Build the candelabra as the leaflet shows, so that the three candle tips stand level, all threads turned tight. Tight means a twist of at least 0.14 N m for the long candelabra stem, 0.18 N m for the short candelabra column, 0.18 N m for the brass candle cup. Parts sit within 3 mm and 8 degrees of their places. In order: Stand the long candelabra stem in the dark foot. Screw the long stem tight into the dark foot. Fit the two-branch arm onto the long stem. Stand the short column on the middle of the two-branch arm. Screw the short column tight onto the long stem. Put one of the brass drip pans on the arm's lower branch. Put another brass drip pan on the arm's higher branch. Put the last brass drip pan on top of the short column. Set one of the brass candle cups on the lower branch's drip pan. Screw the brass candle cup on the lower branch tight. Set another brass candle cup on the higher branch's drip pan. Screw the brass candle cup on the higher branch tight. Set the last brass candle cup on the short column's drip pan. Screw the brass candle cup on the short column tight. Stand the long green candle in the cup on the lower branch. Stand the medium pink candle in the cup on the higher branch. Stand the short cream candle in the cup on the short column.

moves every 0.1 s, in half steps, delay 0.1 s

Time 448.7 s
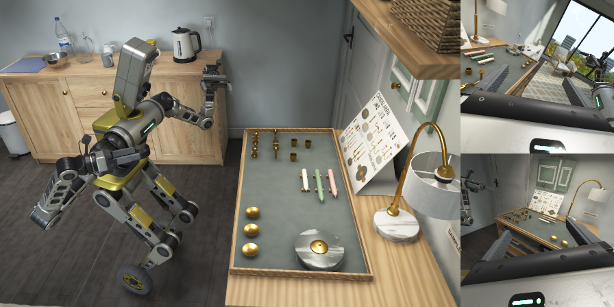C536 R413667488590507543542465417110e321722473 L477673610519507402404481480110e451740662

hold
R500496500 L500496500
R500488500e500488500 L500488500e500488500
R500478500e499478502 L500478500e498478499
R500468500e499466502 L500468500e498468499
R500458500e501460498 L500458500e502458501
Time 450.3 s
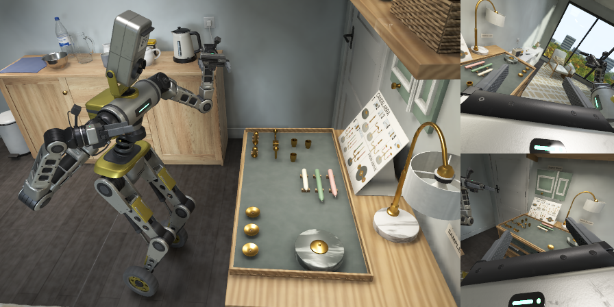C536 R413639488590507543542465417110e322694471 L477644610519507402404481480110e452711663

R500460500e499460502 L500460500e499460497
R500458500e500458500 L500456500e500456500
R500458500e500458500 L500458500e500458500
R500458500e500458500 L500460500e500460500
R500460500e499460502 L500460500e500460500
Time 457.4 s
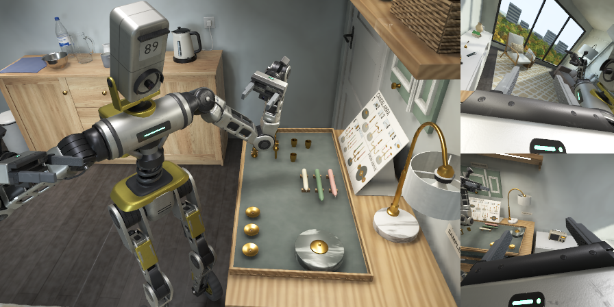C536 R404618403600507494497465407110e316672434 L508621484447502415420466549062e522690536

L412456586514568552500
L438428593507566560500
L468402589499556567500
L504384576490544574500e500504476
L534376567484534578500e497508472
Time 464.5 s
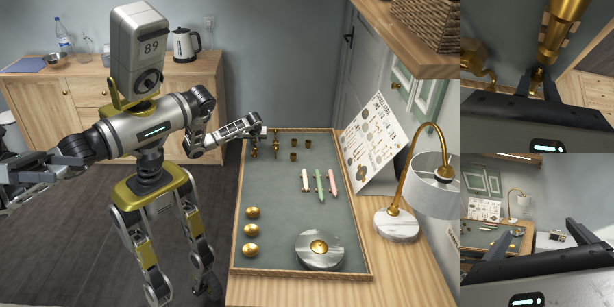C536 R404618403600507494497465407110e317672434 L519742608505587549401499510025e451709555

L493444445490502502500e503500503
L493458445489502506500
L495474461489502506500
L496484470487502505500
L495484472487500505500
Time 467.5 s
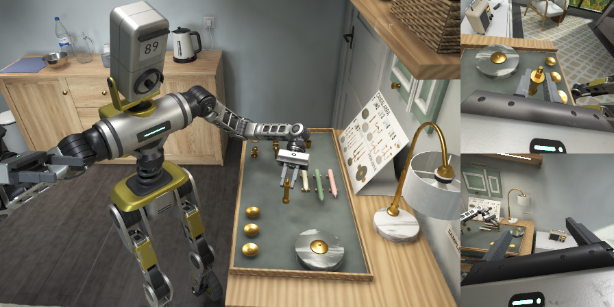C536 R404618403600507494497465407110e316672434 L542705473469550419407500536025e506696559

L566498402
L566500402
L562504403
L552514405
L538522416
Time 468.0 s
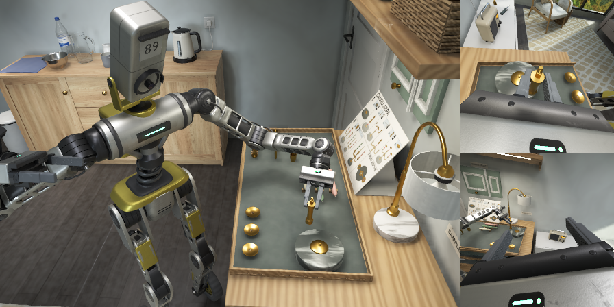C536 R404618403600507494497465407110e316672434 L558706448469550419407500536025e520693534

L518524443500500500500
L505518467
L500512485
L500504491
hold
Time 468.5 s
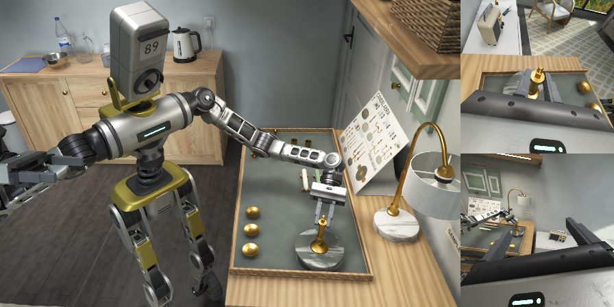C536 R404618403600507494497465407110e316672434 L561711437469550419407499536025e522692526

hold
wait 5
L500500500
L499502497498500499500
L500506496
L500508496
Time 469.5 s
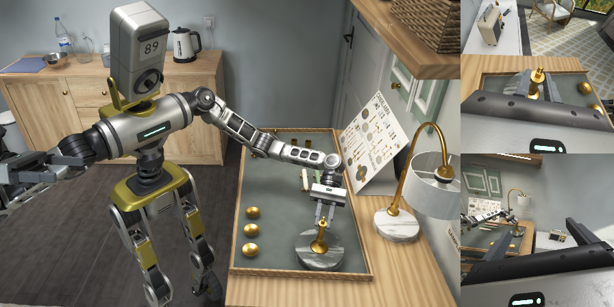C536 R404618403600507494497465407110e316672434 L561711437469549419407500536025e521692525

L499508497
L499508497
L500510500
L500508500
L500508500
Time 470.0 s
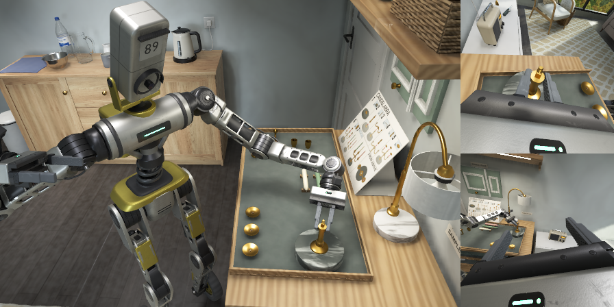C536 R404618403600507494497465407110e316672434 L561714436469549419407500536025e521692524

hold
L501502498500498500500
hold
hold
L500500500
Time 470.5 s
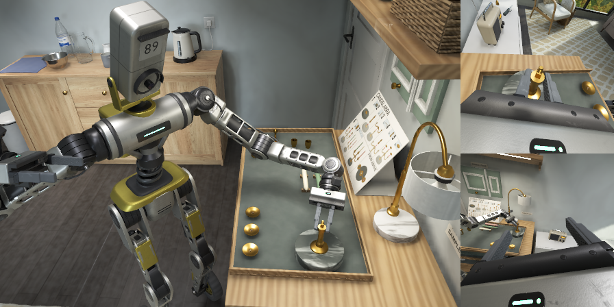C536 R404618403600507494497465407110e317672434 L561714436470549419406500535025e521693525

hold
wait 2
L500500500500500500511
hold
L500500500503500499500
L501504498516500494500
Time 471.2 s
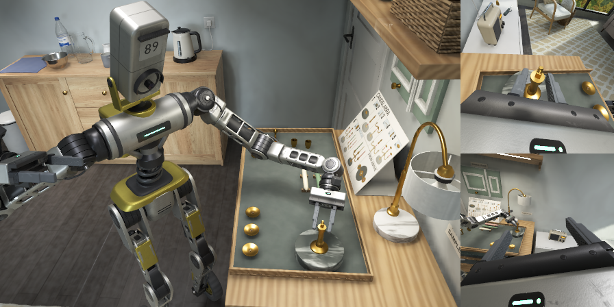C536 R404618403600507494497465407110e316672434 L561715436470550419406500535036e521693525

L501506498534500486500
L498508499563502475500
L498512504590500469500
L503510508600486471500
L507506509596470474500
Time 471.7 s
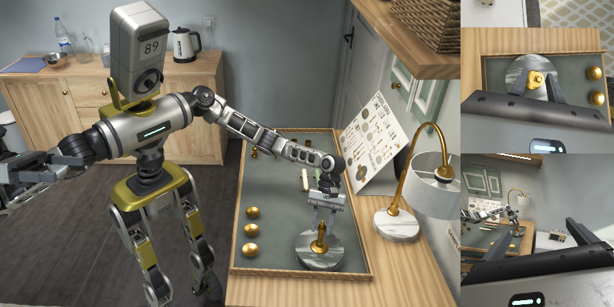C536 R404618403600507494497465407110e316672434 L561717436486592464405498532036e528681515

L507502509573464482500
L504500506545466487500
L500502504520478494500
hold
L500500500502498501500
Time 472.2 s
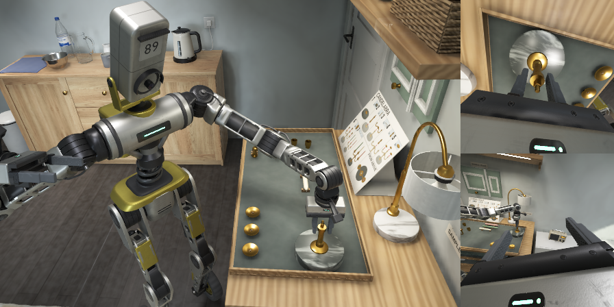C536 R404618403600507494497465407110e317672434 L562717438500600500400500509036e528674501

hold
hold
L500500500498500499464
L499502502498508499500
L499502502500548500500
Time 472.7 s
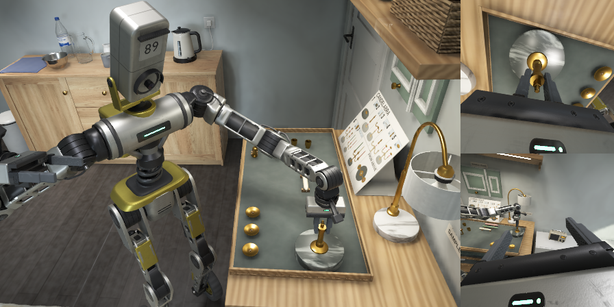C536 R404618403600507494497465407110e316672434 L562717438500600499401500511025e528674501

L501502503500588500500
L501502503500610500500
L502502501501614498500
L502502501501614498500
L502502501501614498500e509484508
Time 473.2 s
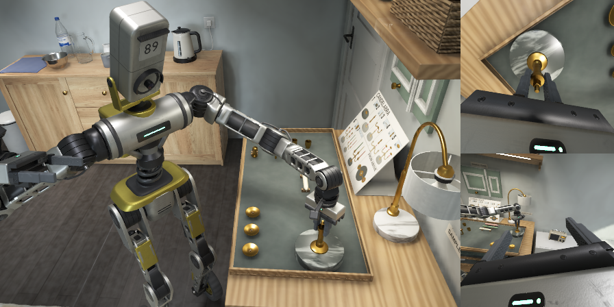C536 R404618403600507494497465407110e316672434 L561717438500600500449500586025e530672502

L502502501500616500500
L502502501500616500500
L503502499498614499500
L503502499498614499500
L503502499498614499500
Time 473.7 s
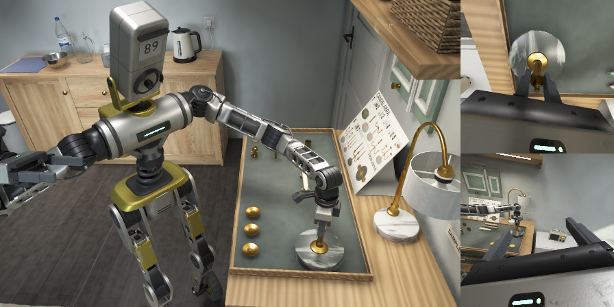C536 R404618403600507494497465407110e317672434 L561717438499600500549500587025e532668503

L503502499498614499500
L503502497498616499500
L502502496498616499500e507486505
L502502496498614499500
L502502496498614499500
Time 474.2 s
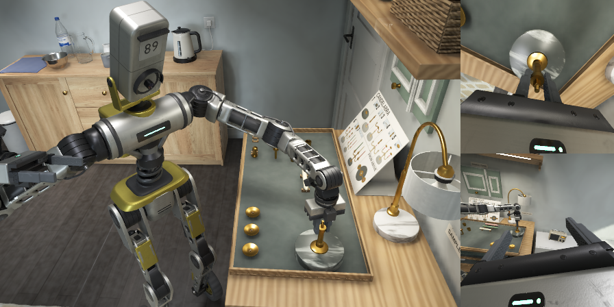C536 R404618403600507494497465407110e317672434 L562717438500600500600500501025e533665504

L501502498498616499500
L501502498498616499500
L499502497498614499500
L499502497498614499500
L499502497498616499500e506488502
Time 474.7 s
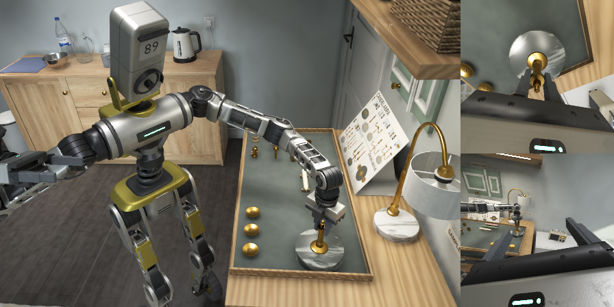C536 R404618403600507494497465407110e317672434 L562717438500600500551500414025e534664504

L499502497498616499500
L498502499498614499500
L498502499498608499511
L498502499498570499500
hold
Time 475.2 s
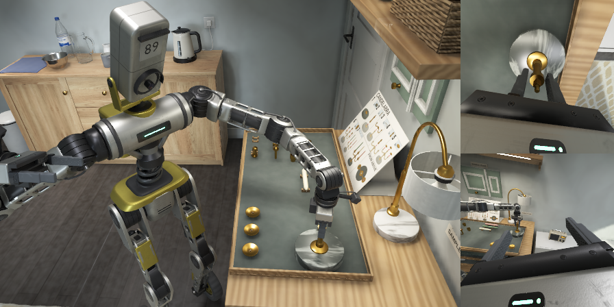C536 R404618403600507494497465407110e316672434 L562718438500600500462500407036e534662505

hold
L500500500500492500500
L500500500500454500500
L500500500500412500500
L500500500500390500500
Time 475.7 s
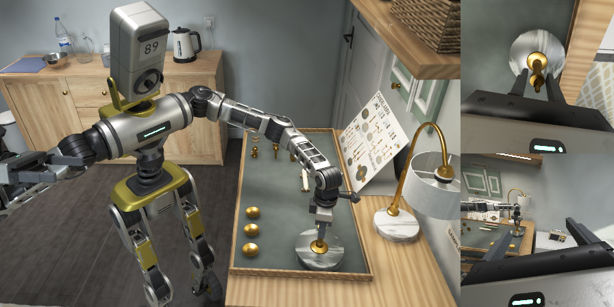C536 R404618403600507494497465407110e316672434 L562718438500600499492499400036e534663505

L500500500500386500500e499502497
L500500500499384502500
L500500500499384502500
L500500500502386501500
L501500498502386501500
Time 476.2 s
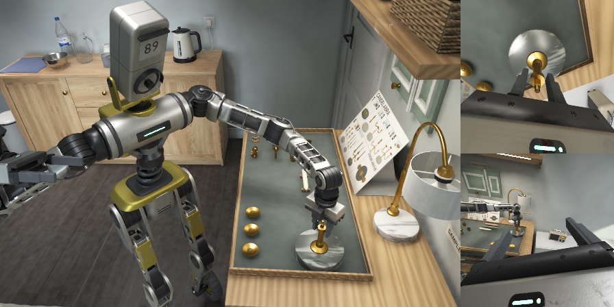C536 R404618403600507494497465407110e317672434 L562718438500600500582500443036e533664504

L500500500500386500500
L499500502500386500500
L500500500500384500500e499504497
L500500500499384502500
L500500500500386500500
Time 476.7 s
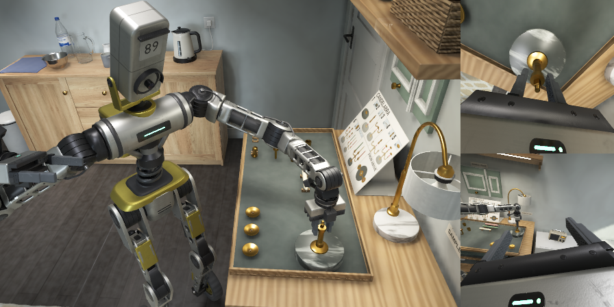C536 R404618403600507494497465407110e316672434 L562718438500600500590500543036e533667504

L500500500500386500500
L500500500500386500500
L500500500500386500500
L500500500499386502500e496508498
L500500500499384502500
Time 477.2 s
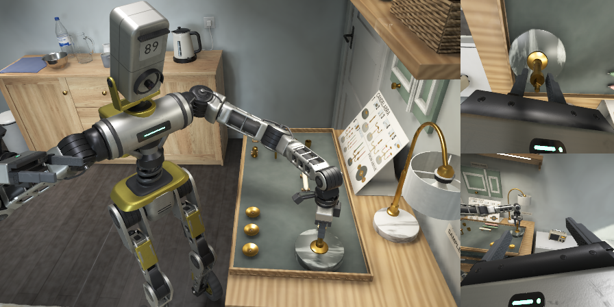C536 R404618403600507494497465407110e316672434 L562718438500600500508500600036e531670503

L502500501500384500500
L498500499500386500500
L498500499500386500500
L500500500500386500500e493508495
L500500500500386500500
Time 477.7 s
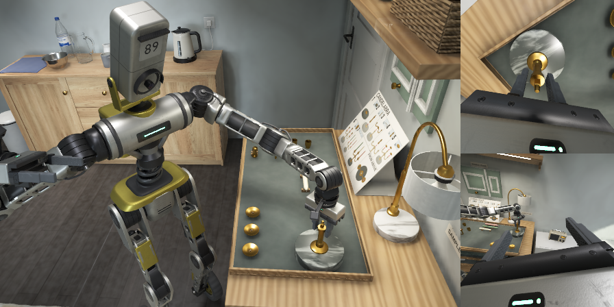C536 R404618403600507494497465407110e316672434 L562718438500600500418500557036e529673502

L500502500500392500500
L500502500500432500500
L500500500500474500500
hold
L500500500
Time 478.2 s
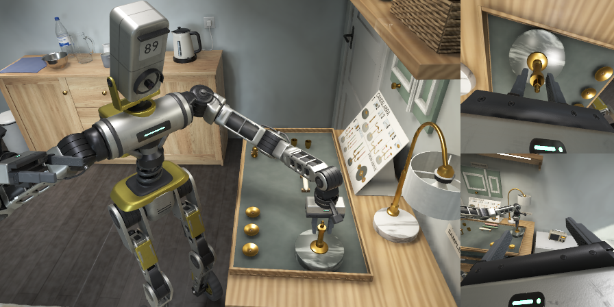C536 R404618403600507494497465407110e317672434 L562718438500600500400500508036e528674501

L500500500500502500464
hold
L502498501500508500500
L502498501500546500500
L502498501500588500500
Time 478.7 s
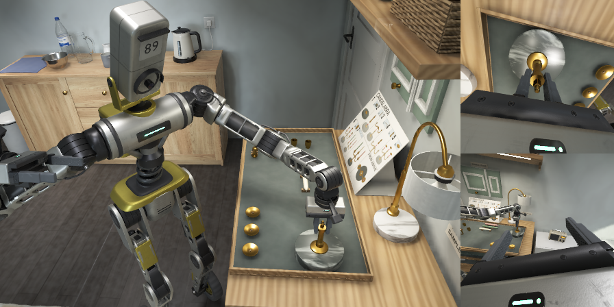C536 R404618403600507494497465407110e316672434 L562718438500600500403500522025e528674501

L502498501500610500500
L502498501500614500500e512482507
L502498501500614500500
L502498501501614498500
L503498499501614498500
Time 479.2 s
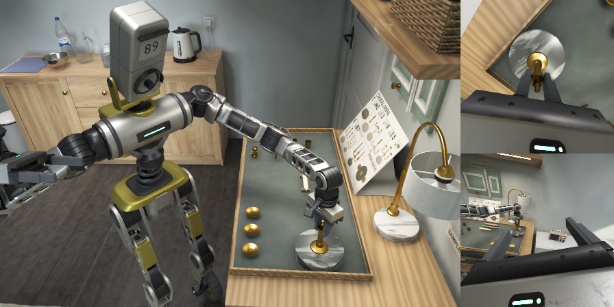C536 R404618403600507494497465407110e316672434 L562718438500600500468500595025e530671503

L503498499500614500500
L503498499500616500500
L503498499498616499500
L503498499498614499500e508484506
L503498499498614499500
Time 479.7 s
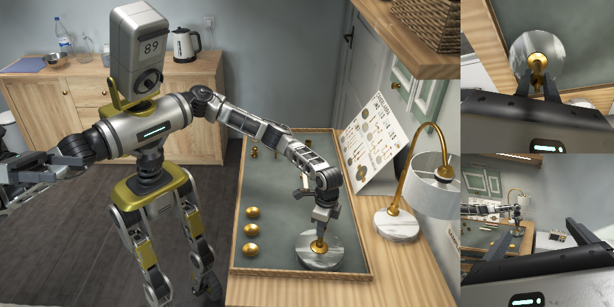C536 R404618403600507494497465407110e316672434 L562718438499600500558500581025e531669503

L503498499498614499500
L503498499498616499500
L501498498498616499500
L501498498498614499500
L501498498498614499500
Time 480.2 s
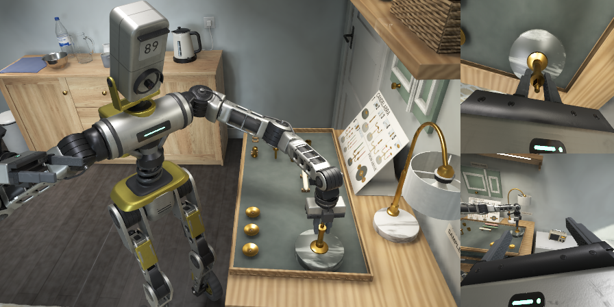C536 R404618403600507494497465407110e317672434 L562718438500600500598500480025e533665504

L501498498498616499500
L501498498498616499500e507486503
L501498498498614499500
L501498498498614499500
L501498498498614499500
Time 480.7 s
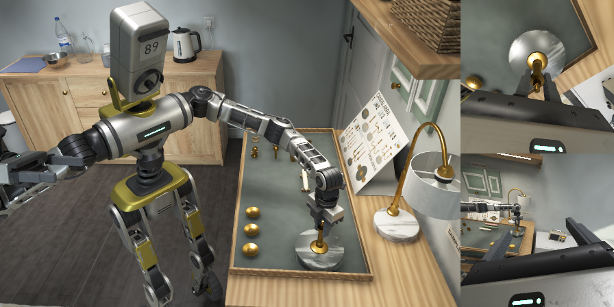C536 R404618403600507494497465407110e316672434 L562718438500600500532500405025e534663504

L501498498498616499500
L500498500498608499511
L500498500498568499500
L500500500500526500500
hold
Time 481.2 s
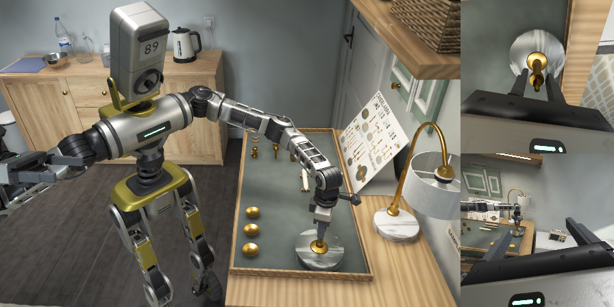C536 R404618403600507494497465407110e316672434 L562718438500600500461500408036e534662505

L500502500500492500500
L500500500500452500500
L500500500500410500500e499500502
L500500500500390500500
L502500501500386500500
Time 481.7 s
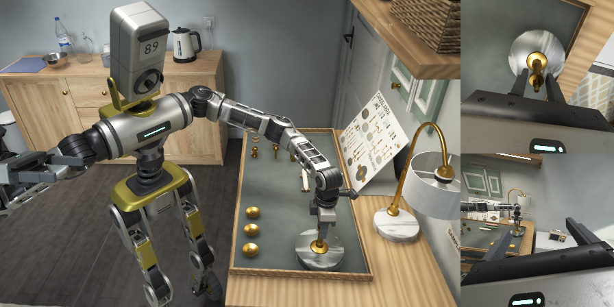C536 R404618403600507494497465407110e316672434 L562718438500600500503500400036e534662504

L499502502500386500500
L500500500500386500500
L498500499500386500500
L500500500499384502500
L500500500499384502500e498504499
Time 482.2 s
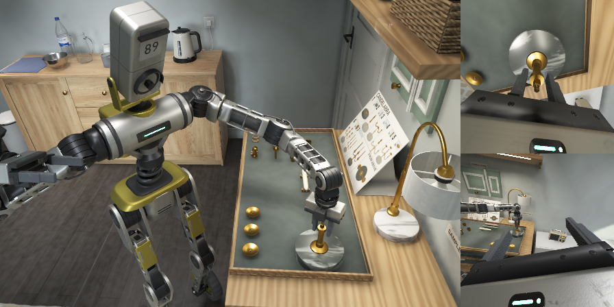C536 R404618403600507494497465407110e316672434 L562718438500600500592500462036e533665504

L500500500500386500500
L500500500500386500500
L498502499500386500500
L500500500500386500500
L500500500502386501500
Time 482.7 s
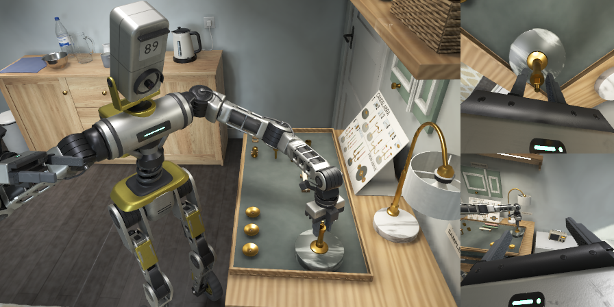C536 R404618403600507494497465407110e316672434 L562718438500600500580500561036e532668504

L500500500499384502500e499504497
L500500500499384502500
L500500500500386500500
L498500499500386500500
L500500500500386500500
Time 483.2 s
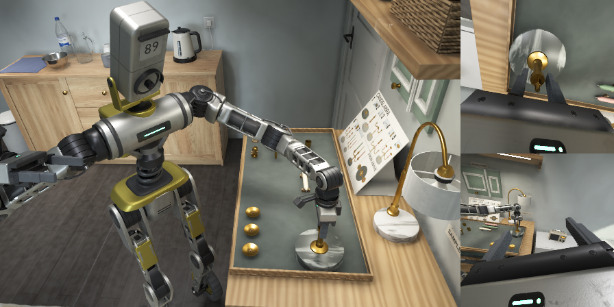C536 R404618403600507494497465407110e316672434 L562718438500600500487500599036e531670503

L502500501500386500500
L500502500500386500500
L498500499500384500500e495508496
L500498500500384500500
L502500501500394500500
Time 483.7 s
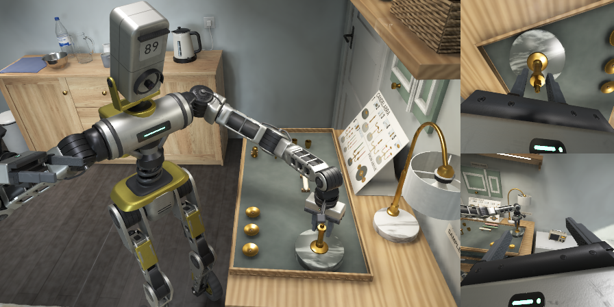C536 R404618403600507494497465407110e316672434 L562718438500600500408500538036e529673501

L500502500499432502500
L500500500500474500500
L500500500
hold
L500500500500500500464
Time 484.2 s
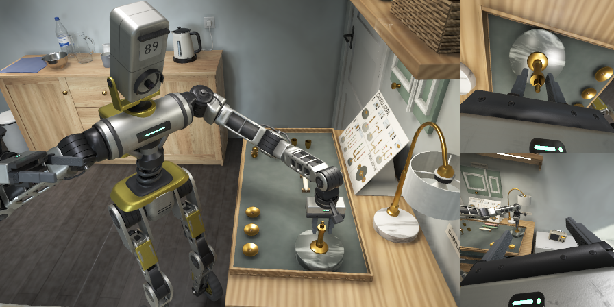C536 R404618403600507494497465407110e316672434 L562718438500600500400500509036e528674501

hold
L500500500500508500500
L500500500500548500500
L500500500500590500500
L500500500500610500500
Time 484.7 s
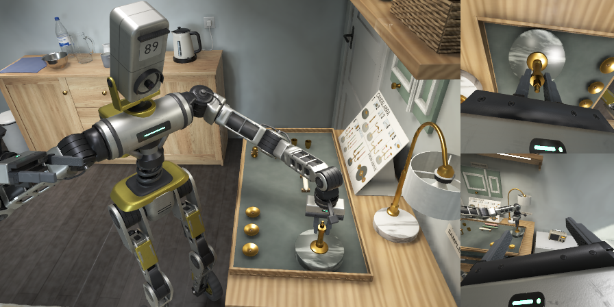C536 R404618403600507494497465407110e316672434 L562718438500600500409500541025e529673501

L500500500500614500500
L500500500500614500500e510484507
L500500500500614500500
L500500500500614500500
L500500500500616500500
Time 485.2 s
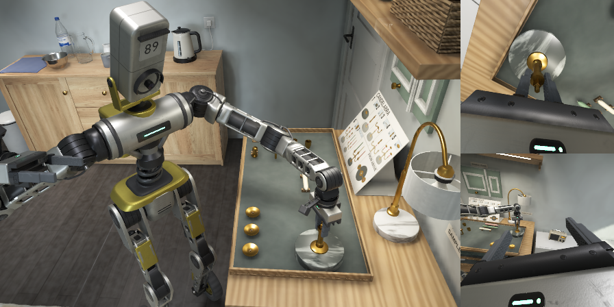C536 R404618403600507494497465407110e317672434 L562718438500600500478500598025e531670503

L500500500500616500500
L501500498500614500500
L501500498500614500500
L501500498498614499500e508484506
L501500498498616499500
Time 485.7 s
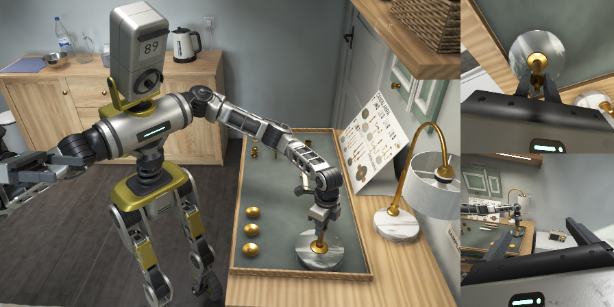C536 R404618403600507494497465407110e316672434 L562718438500600500580500560025e532667504

L501500498500616500500
L501500498500614500500
L501500498500614500500
L501500498500616500500
L501500498498616499500
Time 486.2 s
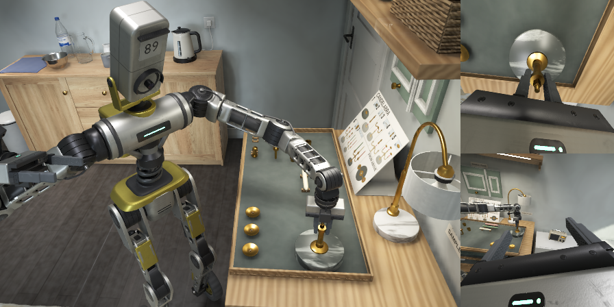C536 R404618403600507494497465407110e316672434 L562718438500600500592500460025e533665504

L501500498498614499500
L501500498500614500500
L501500498500614500500e504486500
L500500500500616500500
L500500500500616500500
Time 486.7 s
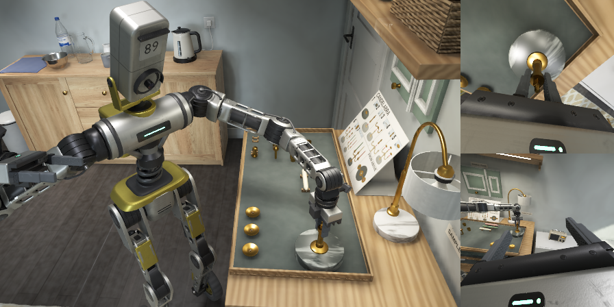C536 R404618403600507494497465407110e316672434 L562718438500600500511500401025e534662504

L500500500500608500511
L500500500500568500500
L500500500500526500500
hold
hold
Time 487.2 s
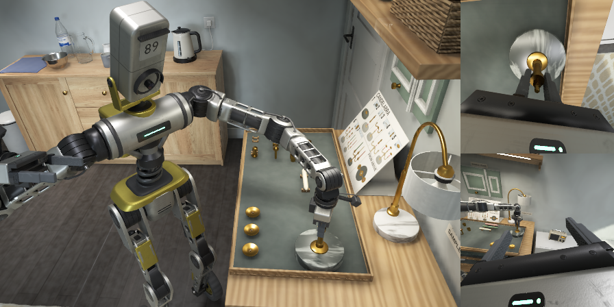C536 R404618403600507494497465407110e316672434 L562718438500600500460500408036e534662504

L500500500
L500500500500492500500
L500500500500454500500
L500500500500412500500
L498500499500390500500
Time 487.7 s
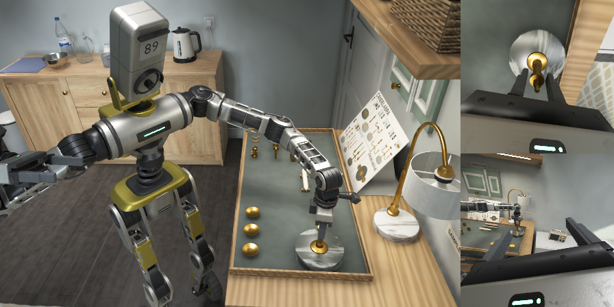C536 R404618403600507494497465407110e316672434 L562718438500600500492500400036e534662504

L500500500500384500500e500502500
L500500500500384500500
L502500501500386500500
L500500500500386500500
L500502500500386500500
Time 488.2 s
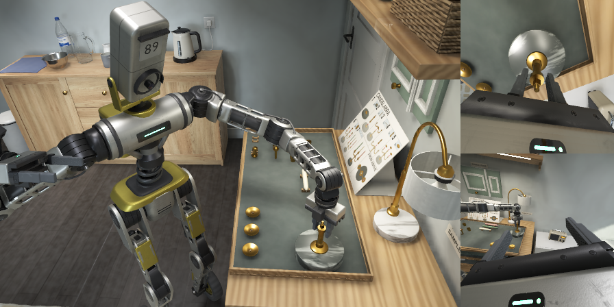C536 R404618403600507494497465407110e316672434 L562718438500600500582500443036e533664504

L498500499500386500500
L498500499500384500500
L498500499500384500500e498504499
L500500500500386500500
L502498501500386500500
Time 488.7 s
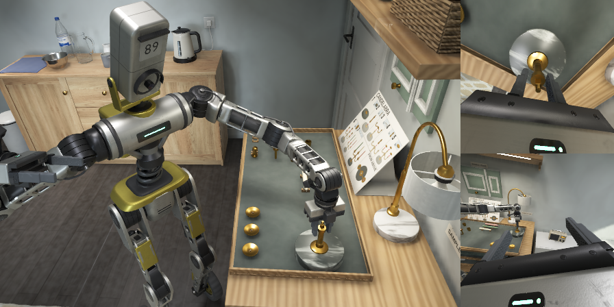C536 R404618403600507494497465407110e316672434 L562718438500600500590500543036e533666504

L500500500499386502500
L500500500500384500500
L500502500500384500500
L500500500500386500500
L499500502500386500500e496506498
